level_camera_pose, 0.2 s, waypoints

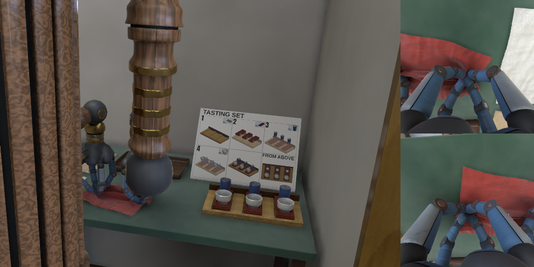R -169 600 1189, 0 100 0, -53 0 85, 6, tips 0 -15 173, 10 -3 172, -1 11 172, -10 1 171. L -335 595 1239, 0 100 0, -84 0 -54, 13, tips 0 15 176, 19 -1 174, 1 -17 172, 0 -3 177. Base. Camera 617, 2 28 96, 100 -6 0
R458650547500600500447500585006t500500500i500500500m500500500r500500500 L416649560500600500416500446013t500500500i500500500m500500500r500500500 B500500500

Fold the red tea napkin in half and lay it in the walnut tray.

R458648547500600500447500585000t500515491i477503483m501477483r523499484 L416647560500600500416500446000t500479485i470501481m499523484r534503470
